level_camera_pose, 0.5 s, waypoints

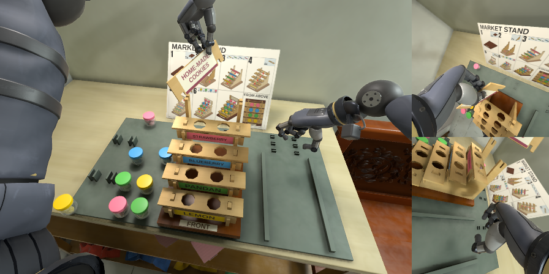R 254 434 389, 0 100 0, -80 0 60, 26, tips 16 19 107, 16 75 108, 6 43 74, -10 40 66, -21 39 60. L 1 227 543, 21 94 -26, 72 -33 -62, 0, tips 14 -39 124, 24 -52 126, 6 -54 125, -10 -43 55, -22 -42 51. Base. Head 22 46. Camera 1373, 0 72 69, 100 0 0
R564608347500600500420500560026t500500500i500500500m500500500r500500500l500500500 L500557386521594474572467438000t500500500i500500500m500500500r500500500l500500500 B500500500 E500500

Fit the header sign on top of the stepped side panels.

L508550370489598481527484405000t502485495i498509496m499508496
